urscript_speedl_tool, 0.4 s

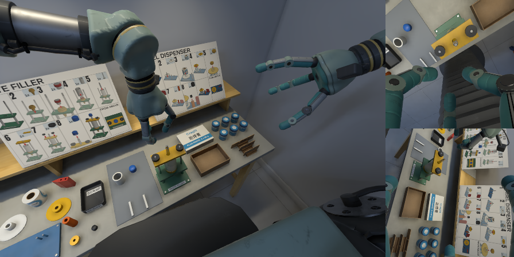R 202 227 325, -79 60 12, -16 -40 90, 142, tips 0 -82 147, 71 41 147, -71 41 147. L -109 336 299, 0 100 1, 90 -1 43, 39, tips 0 28 147, 23 -14 146, -24 -14 146. Base. Camera 1500, 0 73 68, 100 0 0

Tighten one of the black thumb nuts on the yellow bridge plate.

speedl(in_tool([0.000, 0.000, 0.000, 0.00, 0.00, 0.00]), a=5) # right
rq_move(0) # right
set_thumb([0.000, 0.000, 0.000]) # right
set_index([0.000, 0.000, 0.000]) # right
set_middle([0.000, 0.000, 0.000]) # right
speedl(in_tool([0.033, -0.033, 0.162, 0.01, 0.01, 0.66]), a=5) # left
rq_move(184) # left
set_thumb([0.000, 0.000, 0.000]) # left
set_index([0.000, 0.000, 0.000]) # left
set_middle([0.000, 0.000, 0.000]) # left
set_base([0.000, 0.000, 0.000])
